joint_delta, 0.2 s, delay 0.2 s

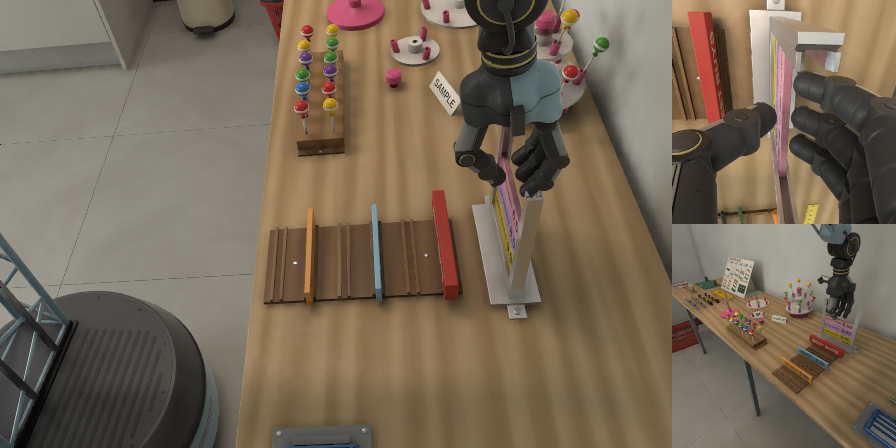R joints -7 64 -10 68 14 42 -11, 932 38 160, 12 2 -99, 99 9 12, 11, tips 0 -18 175, 30 16 177, 0 16 177, -30 17 177. Torso joints 688. Camera 822 -573 762, -14 64 -75, 99 10 -10

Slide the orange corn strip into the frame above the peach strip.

R495418505688517399460502t500499500i500501500m500501501r500500500
